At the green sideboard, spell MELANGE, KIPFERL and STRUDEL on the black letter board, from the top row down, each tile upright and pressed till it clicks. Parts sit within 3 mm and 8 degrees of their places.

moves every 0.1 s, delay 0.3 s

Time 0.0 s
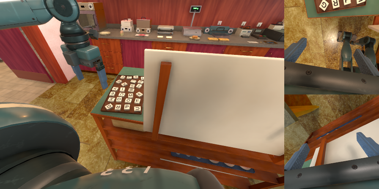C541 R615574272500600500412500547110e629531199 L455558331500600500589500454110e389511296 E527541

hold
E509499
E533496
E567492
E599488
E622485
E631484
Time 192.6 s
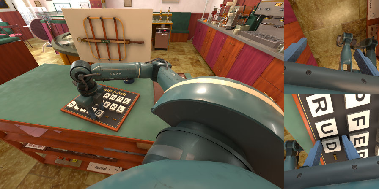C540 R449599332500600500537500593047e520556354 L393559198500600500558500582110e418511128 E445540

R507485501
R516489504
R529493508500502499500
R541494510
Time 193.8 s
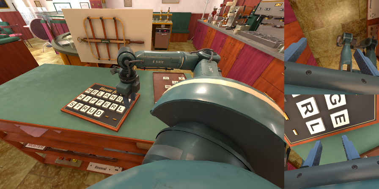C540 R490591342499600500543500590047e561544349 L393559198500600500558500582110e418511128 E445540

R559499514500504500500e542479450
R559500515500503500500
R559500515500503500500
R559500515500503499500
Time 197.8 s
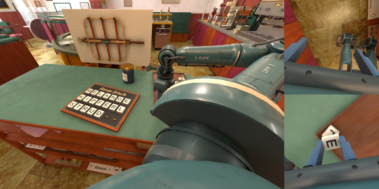C540 R521591346501600500548499588037e593528319 L393559198500600500558500582110e418512128 E445540

R439500482500497500500
R439501482500497500500
R440501481500496501500e429524525
R443502482500496501500
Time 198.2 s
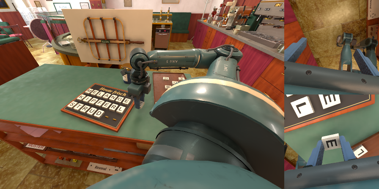C540 R495591338500600500543500590037e573539342 L393559198500600500558500582110e418512128 E445540

R449503484500497500500
R462506488500498500500
R476507492
R489505497500499501500
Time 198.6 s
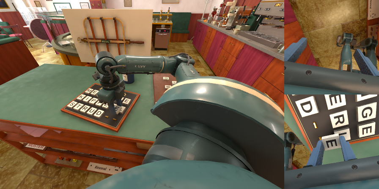C540 R469591331500600500539500592037e542550354 L393559198500600500558500582110e418511128 E445540

hold
hold
hold
R500505500
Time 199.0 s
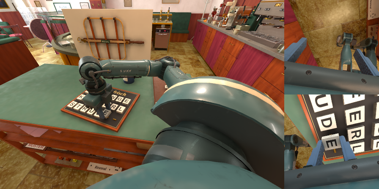C540 R460594328500600500537500593037e528554355 L393559198500600500558500582110e418511128 E445540

R500510499
R500510500
R500508500
R500510500
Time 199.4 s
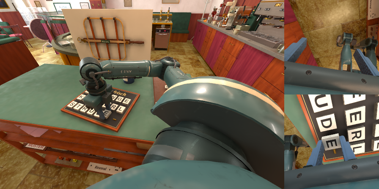C540 R460595328500600500537500593037e529554355 L393559198500600500558500582110e418511128 E445540

R500514500
R500516500
R501521500
R501521500
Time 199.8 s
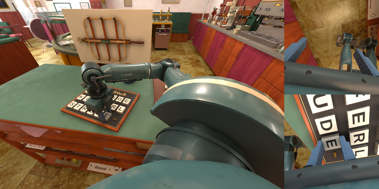C539 R460598328500600500537500593037e529556355 L393559198500600500558500582110e418512128 E445540

hold
hold
hold
R500511500
R500503500499500499510
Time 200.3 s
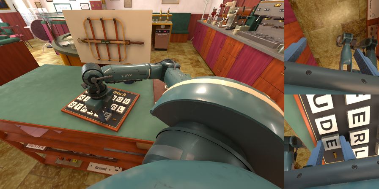C539 R459599328499600501537500593037e529556355 L393559198500600500558500582110e418512129 E445540

R500501500
R500500500
hold
R500498500
R500491500
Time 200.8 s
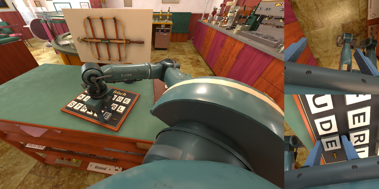C540 R460599328500600500537500593047e529556354 L393559198500600500558500582110e418511128 E445540

R501485501
R507485503501498500500
R515489505500496500500
R527492508500494500500
